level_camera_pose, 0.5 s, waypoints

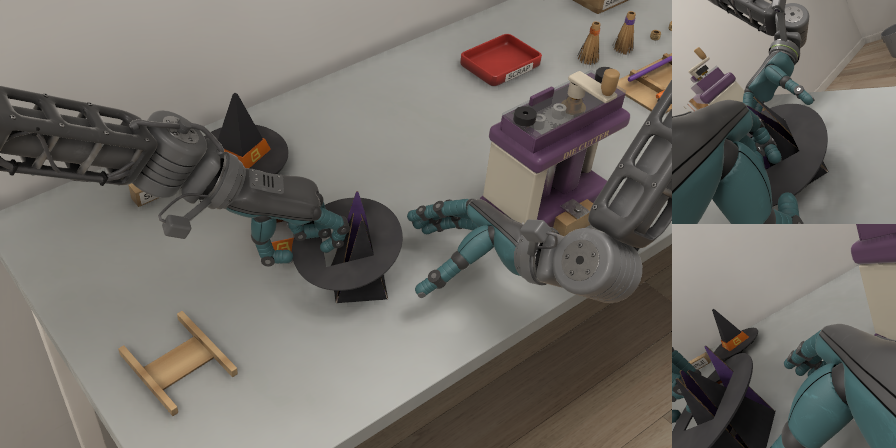R 103 775 759, -86 52 2, 1 -2 100, 96, tips 15 -14 122, 21 104 124, 4 106 125, -12 108 121. L -32 777 751, 28 96 2, -96 28 -9, 21, tips 16 -22 106, 17 -71 108, 6 -44 67, -10 -42 60. Base. Camera 826, 0 69 72, 100 0 0
R526694440414552502501498600096t500500500i500500500m500500500r500500500 L492694438528596502404528491021t500500500i500500500m500500500r500500500 B500500500

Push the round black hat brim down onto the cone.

R531684441443581491470490595095t500508502i500498501m500494500r500495500 L488687437519598501402519491027t500505500i500496499m500500505r500501504
